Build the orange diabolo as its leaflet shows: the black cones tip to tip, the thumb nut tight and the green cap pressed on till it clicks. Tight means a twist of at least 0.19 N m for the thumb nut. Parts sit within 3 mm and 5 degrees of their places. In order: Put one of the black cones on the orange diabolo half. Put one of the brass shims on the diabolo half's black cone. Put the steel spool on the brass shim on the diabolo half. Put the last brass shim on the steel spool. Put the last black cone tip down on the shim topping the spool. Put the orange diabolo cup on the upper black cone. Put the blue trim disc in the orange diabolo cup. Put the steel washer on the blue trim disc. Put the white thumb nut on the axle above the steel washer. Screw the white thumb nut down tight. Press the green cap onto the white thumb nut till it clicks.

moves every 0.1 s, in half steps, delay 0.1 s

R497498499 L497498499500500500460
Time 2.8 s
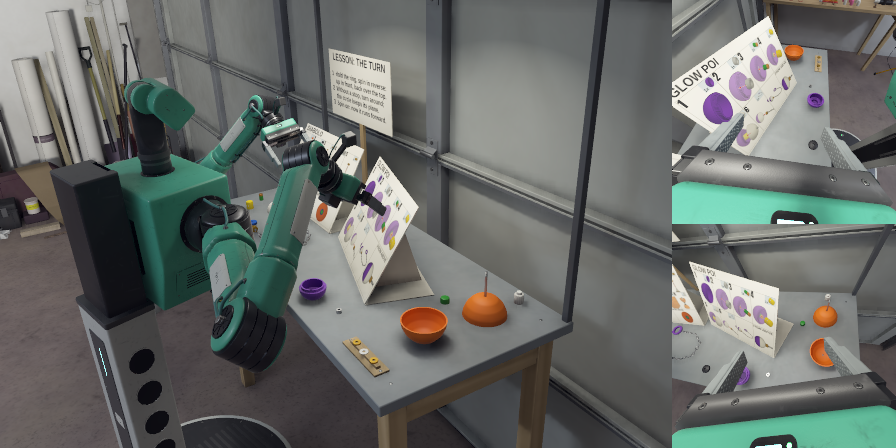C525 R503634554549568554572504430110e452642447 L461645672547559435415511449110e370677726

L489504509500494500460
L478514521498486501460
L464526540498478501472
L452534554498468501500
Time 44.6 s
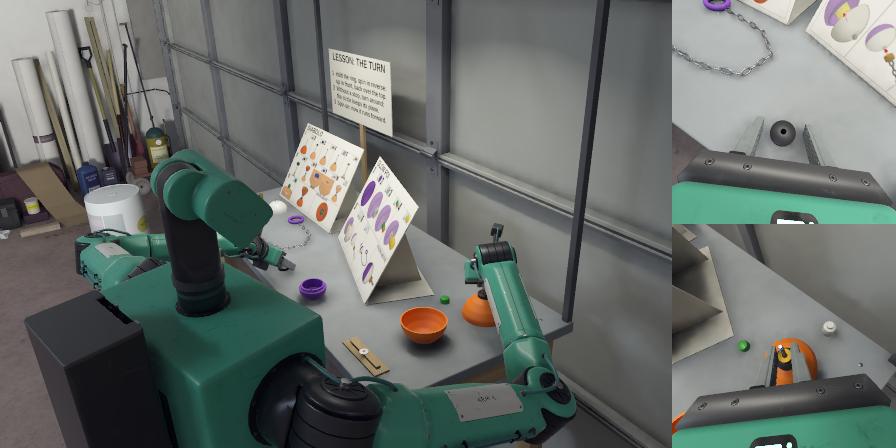C525 R576697569509570571599500487019e567679438 L446718644544568558580500439056e344660564

Le505498504
R499498498
hold
L499498498
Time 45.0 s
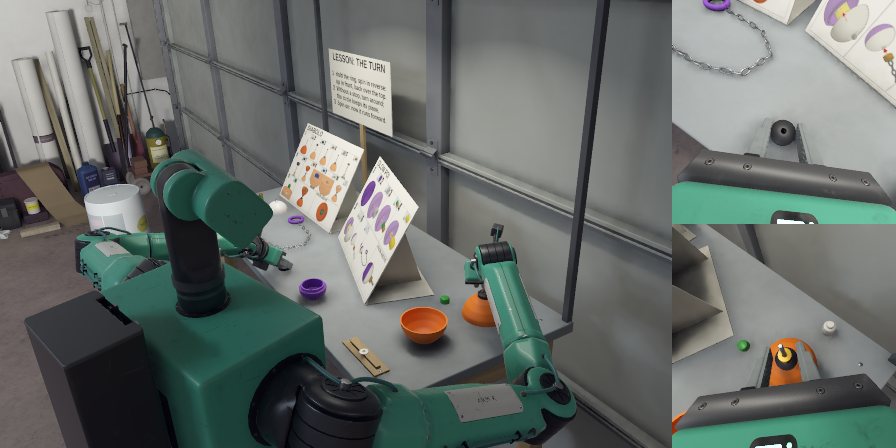C525 R576697569509570571599500487034e567679438 L446718644544568558579500439034e344659564

hold
hold
hold
R500476488 L501476497
R497450481 L501456497
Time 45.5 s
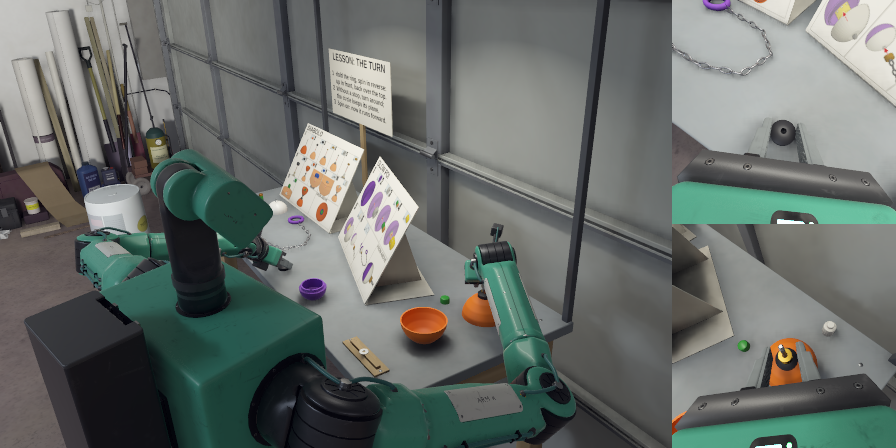C525 R576697569509570571599500487034e567679438 L446718644544568558580500439034e344660564

R496428472 L500444496
R495422465500496500500 L500448496
R490428454500490500500 L499454498
R485440443500482500500 L499466498
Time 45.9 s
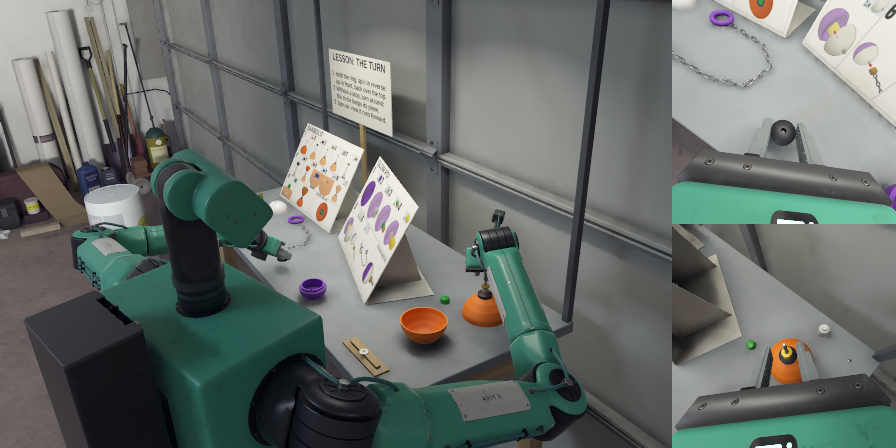C525 R575685564508570571599500488034e571674435 L446709644544568558580500439034e343656564

R477450427500474500500 L501478497
R472454414498468501500
R471458412498468501500
R472462418498468501500
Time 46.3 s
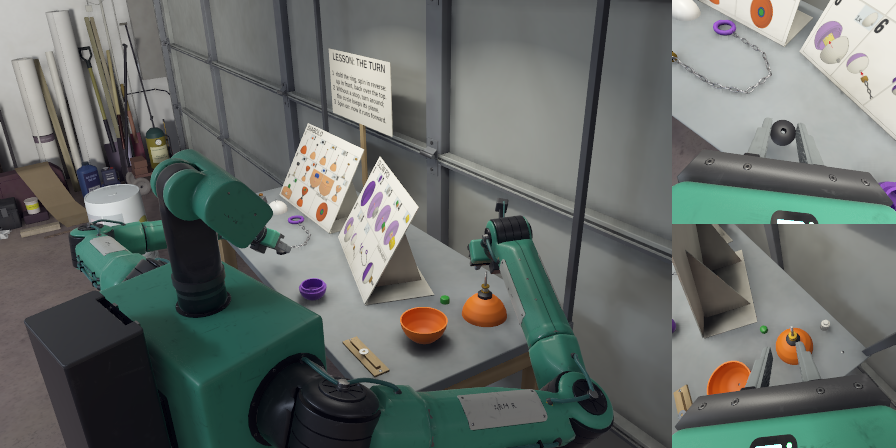C525 R571674549497570571600500505034e576671424 L446704644544568558579500439034e342655563

R478470436498474501500
R485478453498482501500
R491488475500490500500
R496496490
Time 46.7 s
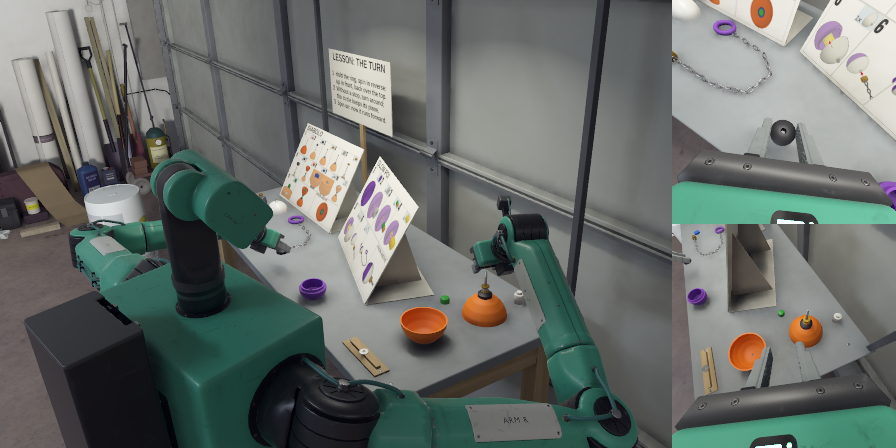C525 R566667535484571569597500523034e580670414 L446705644544568558580500439034e342655563

hold
R501498497
hold
hold
B502503500
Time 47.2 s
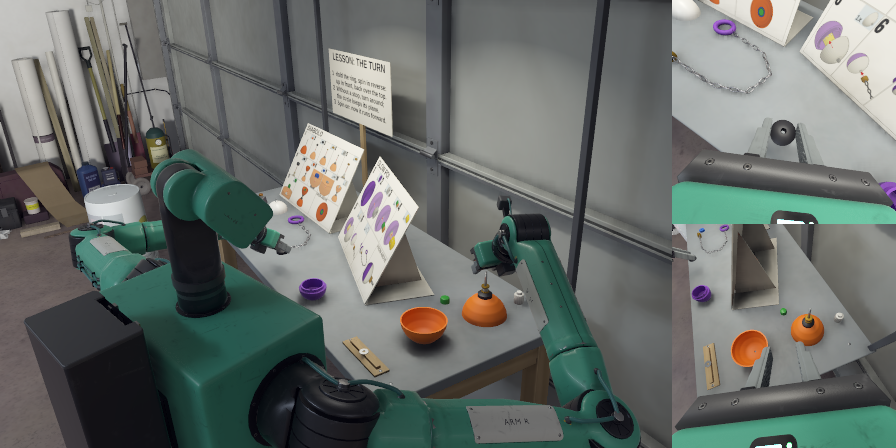C525 R566667535483571569597500525034e580670413 L446705644544568558580500439034e342655564

B507510500
B514521500
B522532500
B528541500
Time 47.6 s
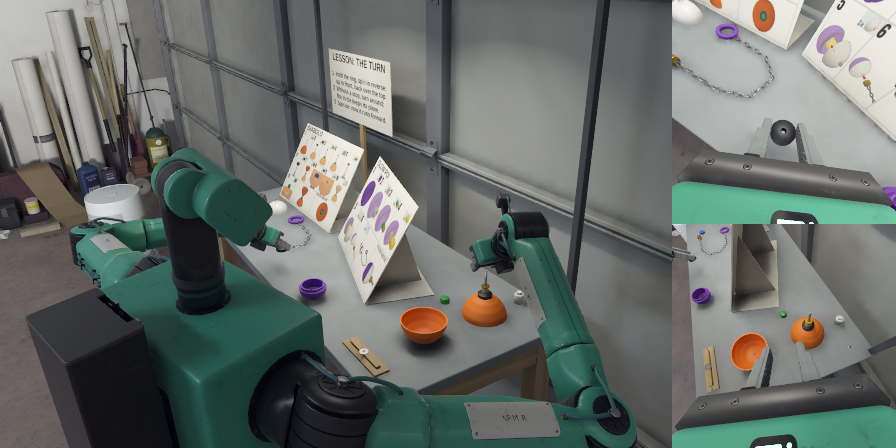C525 R566666538483570569597500524034e579670418 L446704648544568559580501439034e342655569

B533548500
B535552500
B536553500
B535551500
